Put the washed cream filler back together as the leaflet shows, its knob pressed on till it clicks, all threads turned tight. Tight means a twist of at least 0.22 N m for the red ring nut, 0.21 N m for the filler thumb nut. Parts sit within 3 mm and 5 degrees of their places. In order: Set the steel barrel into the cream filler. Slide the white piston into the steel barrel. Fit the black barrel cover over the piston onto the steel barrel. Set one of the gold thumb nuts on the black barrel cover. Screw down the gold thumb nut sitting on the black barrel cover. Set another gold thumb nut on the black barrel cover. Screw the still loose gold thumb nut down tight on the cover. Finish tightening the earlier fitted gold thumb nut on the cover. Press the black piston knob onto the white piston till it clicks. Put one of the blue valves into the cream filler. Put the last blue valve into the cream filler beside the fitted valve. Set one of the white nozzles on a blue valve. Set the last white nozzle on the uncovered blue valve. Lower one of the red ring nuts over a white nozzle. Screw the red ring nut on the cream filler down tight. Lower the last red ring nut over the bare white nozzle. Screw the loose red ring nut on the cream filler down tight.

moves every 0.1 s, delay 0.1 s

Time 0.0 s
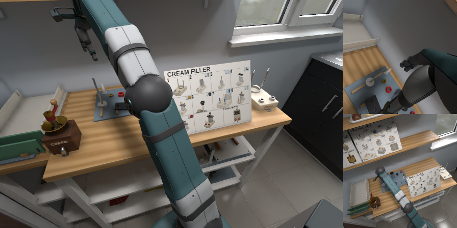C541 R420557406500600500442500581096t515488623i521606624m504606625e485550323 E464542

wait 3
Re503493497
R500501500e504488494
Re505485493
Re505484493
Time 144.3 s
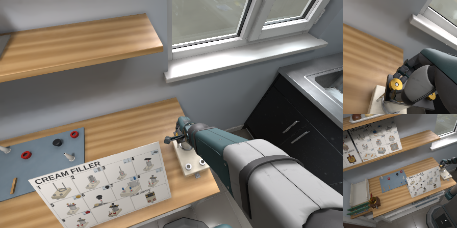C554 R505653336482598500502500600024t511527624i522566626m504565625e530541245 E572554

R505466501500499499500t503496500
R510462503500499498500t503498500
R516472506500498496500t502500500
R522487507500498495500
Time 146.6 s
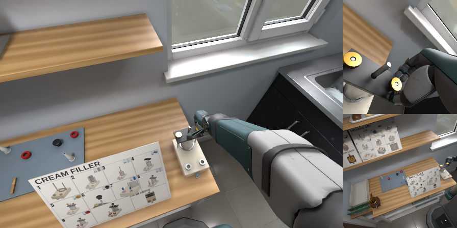C554 R527653344507600503484499599034t515522624i521571626m504571625e536543249 E572554

R495499498506473480500
R497500499504483487500
hold
hold
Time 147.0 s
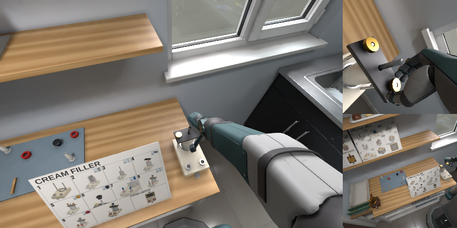C554 R527653344527595515454499589034t515522624i521571626m504571625e535542248 E572554

hold
Rt500505500i500494500m500495500
R500500499t500511500m500490500
Ri500494499
Rt500499500i500494500m500496500
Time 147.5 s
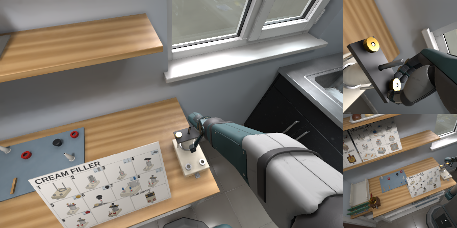C554 R527653344527595515454500589026t515526624i521567626m504567625e535542248 E572554

Rt500505498i500496499m500500499
Rt501516495i500490497m501496498
Rt503527491i499485494m501493497
Rt503529490i499483494m501492497
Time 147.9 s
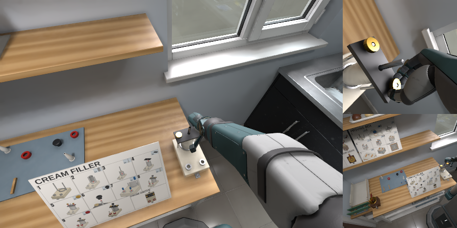C554 R527653344527595515454499589021t515528624i521564625m504564625e535542247 E572554

Rt503529489i499482493m500491496
Ri499482494m500491497
Rt503527490i499483494m500492497
Rt503526490i499484494
R500500501499502501500t502524491i500484495
R502499502496511508500t502523492i500485495m501493497
R504499503494522516500t502522492i500486495
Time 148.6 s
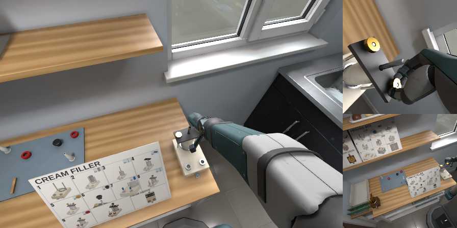C554 R526653344527595514455500589019t515529624i521564625m504563625e535542248 E572554

R505499503494529521500t503522493i499487496
R506499502496532522500t504521493m500494498
R506499501498532523500i498488496
R506500500500530521500
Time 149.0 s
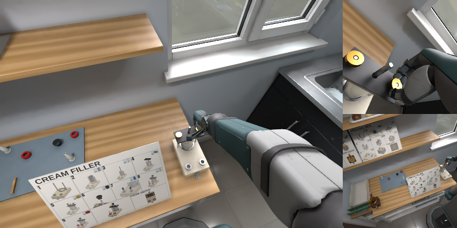C554 R527653344503600501490500600019t514529624i522563625m504563624e536543249 E572554

R505500499501519514500t505521493
R503500499501508506500
hold
hold
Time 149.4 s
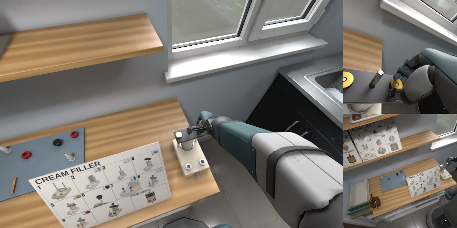C554 R527653344483598503519500598020t514529624i521564625m504563624e537542248 E572554

Rt504516495i499490497m500496499
Rt501506499i500497499m500499500
Rt500499500i500501500m500501500
Rt500497500i500503500m500503500
Rt500495500i500505500m500505500
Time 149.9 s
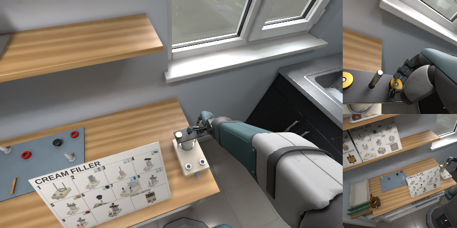C554 R528653344483598504519500598023t514527624i521565626m504564624e537542248 E572554

Ri500505500m500506501
hold
Rt501499500i500501500
Rt501500500
R499499500
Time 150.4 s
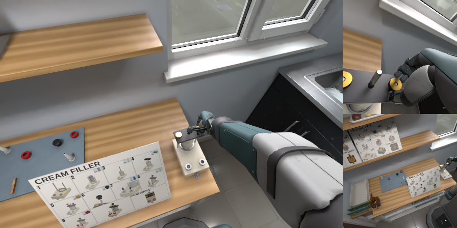C554 R528653344483598503519500598032t515523624i521571626m504570625e537542248 E572554

R498499500500496498500
R496499500500481486500
R495500500500464474500
R494501499504456468500
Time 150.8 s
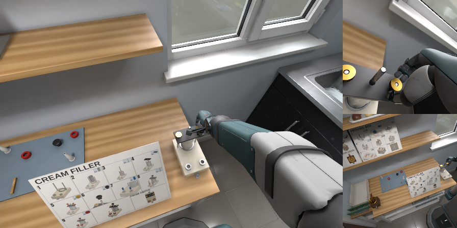C554 R527653344495600501501499600032t515523624i521570626m504570625e537542248 E572554

R494501497508457469500
R496500497506473480500
hold
hold
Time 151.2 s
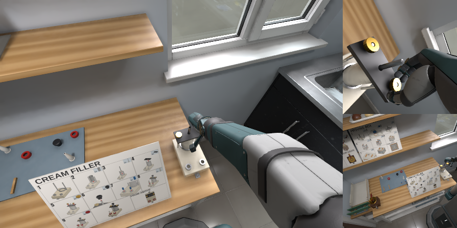C554 R527653344527595514454500589032t515523624i521570626m504570625e535542248 E572554

R500501500500500500500
hold
hold
R500500500
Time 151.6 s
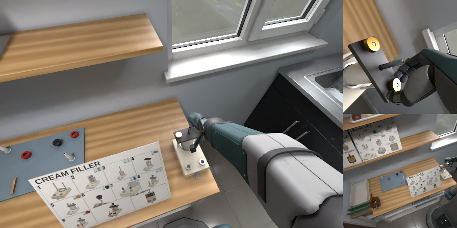C554 R527653344527595514454500589032t515523624i521570625m504570625e535542248 E572554

hold
Rt500505500i500495500m500495500
hold
Rt500505500i500494500m500495500
Rt500501500i500494500m500495500
Rt500505499i500496499m500499500
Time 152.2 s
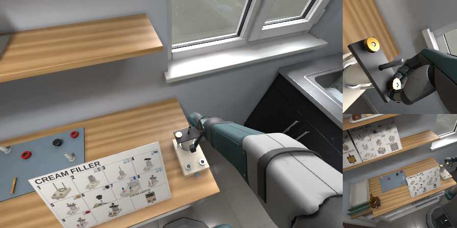C554 R527653344527595514454500589023t515527625i521565626m504564625e535542248 E572554

Rt501516495i499490496m501496498
Rt503527490i499484493m501493496
Rt502524492i499486495
Rt502518495i499488497m500495498
Ri499488496
hold
Rt501517494i499489496
R501499501498506505500
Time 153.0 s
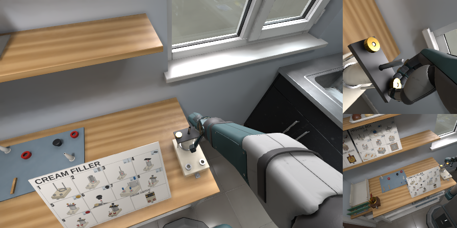C554 R527653344527595514454500589020t515529624i521564625m504563625e535542248 E572554

R503499502495517513500t501516495m500496498
R504499503494526519500
R506499502495531522500t504521493i500487496m500495498
R507499502497532523500t505524492i499486495m501493498
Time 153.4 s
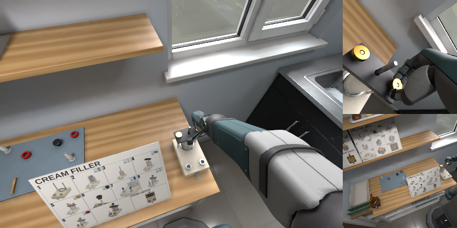C554 R527653344511599503479499598020t513528624i521563625m504563624e536542248 E572554

R507499500499532523500t506527490i499484494m501492497
R506499500501525518500
R504500500501513509500
Rt507526490m500493498
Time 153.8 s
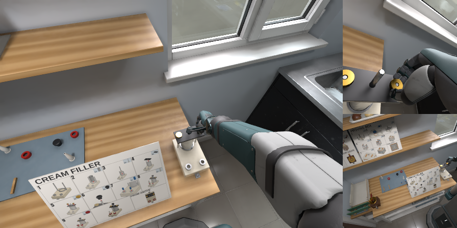C554 R527653344483599503518500598019t513529624i522563625m504563624e537542248 E572554

hold
Rt507525491i498485495m500494498
R502499500t503513497i499492498m500497499
Rt499500500i500499500m501500500
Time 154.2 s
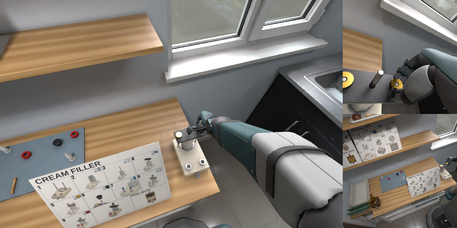C554 R527653344483598503519500598019t514529624i521563625m504563624e537542248 E572554

Rt499498500i500502500m500502500
Rt500496500i500504500m500504500
Rm500504500
hold
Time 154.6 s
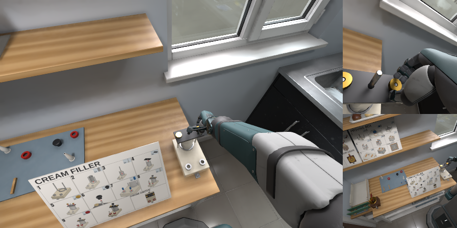C554 R528653344483598503519500598026t513525624i522566625m504566624e537542248 E572554

Rt500498500i500502500
Rt501499500m500502501
Rt502499500i500502500
R499500500m500502501
R497500500500490493500i499501500
R495500500500472480500
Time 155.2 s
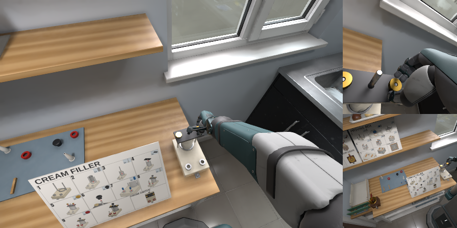C554 R527653344484599503518500598032t515523624i522570625m505569625e537542248 E572554

R494500499502459470500
R494500498506455467500
R495500497507464474500
R497500498504482487500
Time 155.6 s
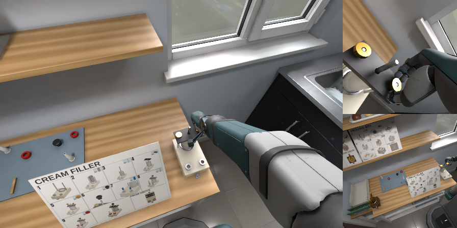C554 R527653344522597510462499593032t515523624i521570625m505570625e535542248 E572554

R499501499501495496500
hold
hold
Rt500510500i500496500m500495500
hold
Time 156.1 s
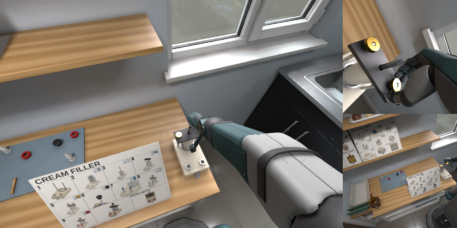C554 R527653344527595514454500589032t515523624i521570625m505570625e535542248 E572554

Rt500504500i500495500
Rt500498500i500495500m499495500
Rt501505499i500498500m500499500
R500500500t502518495i500492497m500496498
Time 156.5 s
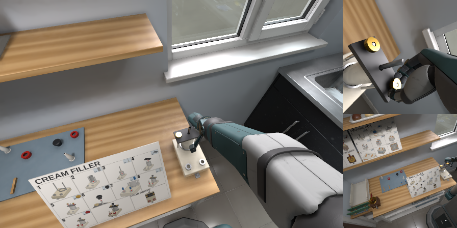C554 R526653344527595514454500589024t515526625i521565626m504564625e535542248 E572554

Rt503529490i500486495m500494497
Rt503530489i500484494m500492497
Ri499483494
Rt503527490m501492497
Ri499485495
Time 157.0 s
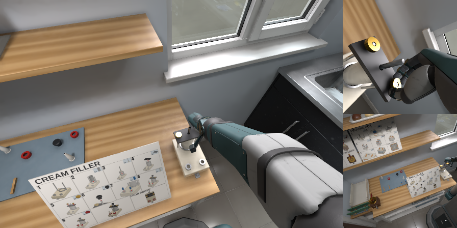C554 R527653343527595514454500589019t515530624i521564625m504564625e535542248 E572554

Rt502525491
R501499501499506505500i499486495m500493497
R502499503495517513500t502524491
R504499503494526519500t502523492i498487496
R505499503495531522500t504523492
